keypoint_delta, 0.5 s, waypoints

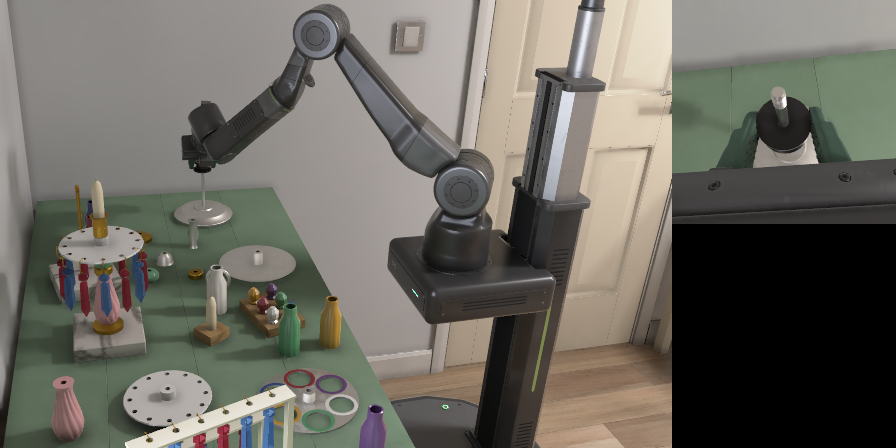R -303 716 1839, -18 71 68, 97 0 26, 44. Base. Camera 867, 2 43 90, 100 -6 0

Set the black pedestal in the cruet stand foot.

R501590500508500501490500496 B500500500
